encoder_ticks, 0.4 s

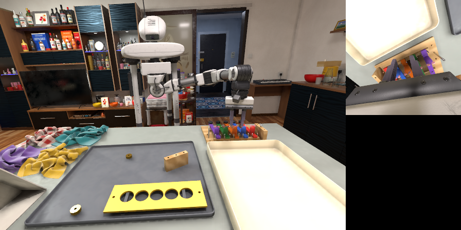R joints -72 101 85 82 80 97 18, 742 284 131, 0 0 -100, -49 -87 0, 34. Torso joints 554. Base. Camera 1324 -146 411, -92 21 -33, 23 97 -4
1234,3196,3010,2986,2959,3147,2248,34,554,0,0,2048

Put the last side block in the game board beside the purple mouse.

1321,3200,3005,3050,2945,3142,2237,34,554,0,0,2048
